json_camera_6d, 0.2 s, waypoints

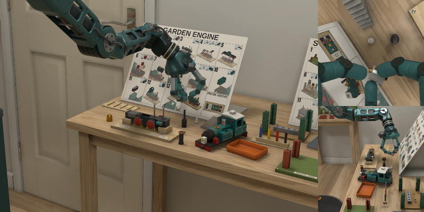R 94 -24 1734, 25 92 29, -96 20 19, 19, tips 0 -15 134, 16 9 137, -16 9 137. Base. Camera 1433, 2 -94 -33
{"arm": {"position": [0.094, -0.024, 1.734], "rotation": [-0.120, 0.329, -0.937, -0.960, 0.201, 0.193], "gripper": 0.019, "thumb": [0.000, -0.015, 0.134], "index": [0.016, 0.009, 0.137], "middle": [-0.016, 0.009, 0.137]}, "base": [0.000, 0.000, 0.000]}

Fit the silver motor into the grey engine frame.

{"arm": {"position": [0.087, -0.030, 1.744], "rotation": [-0.147, 0.375, -0.915, -0.965, 0.148, 0.216], "gripper": 0.004, "thumb": [0.000, -0.016, 0.134], "index": [0.009, 0.005, 0.132], "middle": [-0.009, 0.005, 0.132]}, "base": [0.000, 0.000, 0.000]}
